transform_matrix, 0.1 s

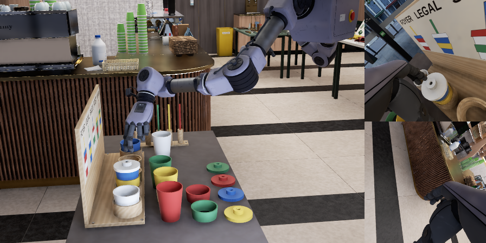R 421 -300 335, -12 -29 -95, 99 -8 -10, 96, tips 15 -12 123, 26 105 124, 5 106 125, -16 106 122, -40 102 103. L 326 704 178, 0 0 -100, 34 -94 0, 93, tips 15 7 124, 25 -100 126, 5 -101 126, -11 -40 66, -27 -38 59. Base. Camera -662 1622 670, 62 -73 -30, -77 -64 -2
right matrix: 0.051 0.991 -0.124 0.421 0.955 -0.085 -0.286 -0.300 -0.294 -0.104 -0.950 0.335; gripper: 0.096; thumb: 0.015 -0.012 0.123; index: 0.026 0.105 0.124; middle: 0.005 0.106 0.125; ring: -0.016 0.106 0.122; little: -0.040 0.102 0.103
left matrix: 0.939 0.344 -0.004 0.326 0.344 -0.939 -0.003 0.704 -0.005 0.001 -1.000 0.178; gripper: 0.093; thumb: 0.015 0.007 0.124; index: 0.025 -0.100 0.126; middle: 0.005 -0.101 0.126; ring: -0.011 -0.040 0.066; little: -0.027 -0.038 0.059
base: 0.000 0.000 0.000

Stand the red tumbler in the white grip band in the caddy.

right matrix: 0.051 0.991 -0.125 0.421 0.955 -0.085 -0.286 -0.299 -0.293 -0.104 -0.950 0.335
left matrix: 0.939 0.344 -0.005 0.326 0.344 -0.939 -0.003 0.704 -0.005 0.001 -1.000 0.178; middle: 0.005 -0.101 0.125; ring: -0.012 -0.040 0.066
base: -0.002 0.003 0.052
